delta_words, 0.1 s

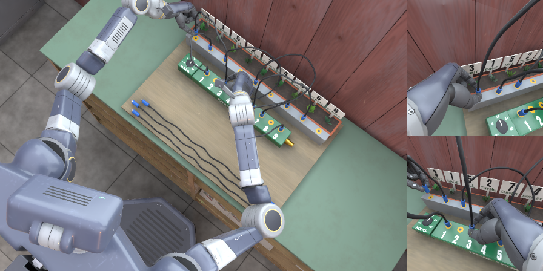R 84 1265 548, -45 82 36, 63 0 78, 2, tips 16 35 124, 16 58 125, 7 45 64, -10 43 56, -22 42 51. L -24 1236 727, 45 82 -37, -63 0 -77, 1, tips 15 -35 124, 16 -59 126, 7 -45 64, -10 -43 57, -22 -41 51. Base. Camera 1363, 1 96 28, 100 -1 0

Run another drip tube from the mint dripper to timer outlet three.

R down 2 near 1 tipaway 0 close 2t501508498i501492497m500500500r500499500l500500500 L left 1 down 3 away 1 tipaway 0 close 1t501492498i501508498m500500500r499500499l501501500
